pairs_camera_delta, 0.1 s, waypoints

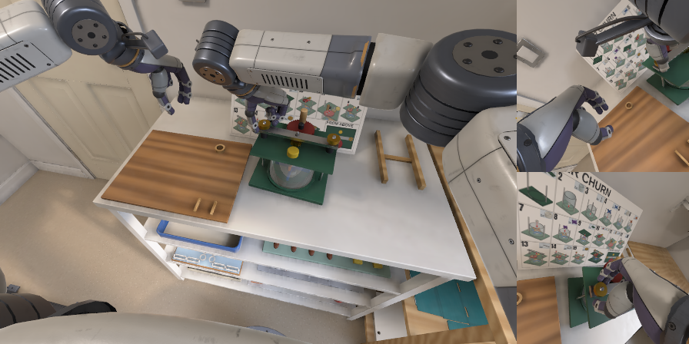R 14 -119 557, 0 63 77, 81 -45 37, 36, tips 13 21 124, 24 72 125, 7 73 125, -10 41 62, -22 39 55. L -186 -156 518, 0 64 77, -41 70 -58, 30, tips 15 -24 124, 24 -69 125, 6 -70 126, -10 -40 66, -21 -39 59. Base. Head 12 51. Camera 532, 0 -64 -77

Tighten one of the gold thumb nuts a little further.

R: position x=+0 y=+0 z=+0 rotation rx=+0.0 ry=-12.1 rz=-14.7 grip=-1 thumb thumb_x=+1 thumb_y=+1 thumb_z=+0 index index_x=+0 index_y=+0 index_z=+0 middle middle_x=+0 middle_y=-2 middle_z=+0 ring ring_x=+0 ring_y=-1 ring_z=+3 little little_x=+0 little_y=+0 little_z=+3 | L: position x=+0 y=+0 z=+0 grip=-1 thumb thumb_x=+1 thumb_y=-1 thumb_z=+0 index index_x=+0 index_y=+0 index_z=+0 middle middle_x=+0 middle_y=+0 middle_z=+0 ring ring_x=+0 ring_y=+0 ring_z=-1 little little_x=+0 little_y=+0 little_z=+0 | base forward=+0 left=+0 turn_left=+0.0 | head pan=-0.2 tilt=+0.0
